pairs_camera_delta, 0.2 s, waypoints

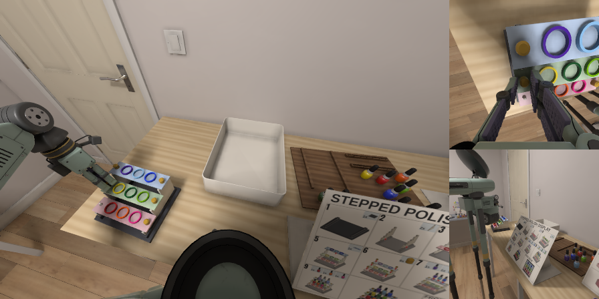R -399 108 498, 17 70 70, 89 20 -42, 21. Base. Camera 1347, 0 -69 -73

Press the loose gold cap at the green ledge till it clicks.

position x=+0 y=-2 z=-2 rotation rx=+0.5 ry=-1.1 rz=+1.0 grip=+8 | base forward=+0 left=+0 turn_left=+0.0
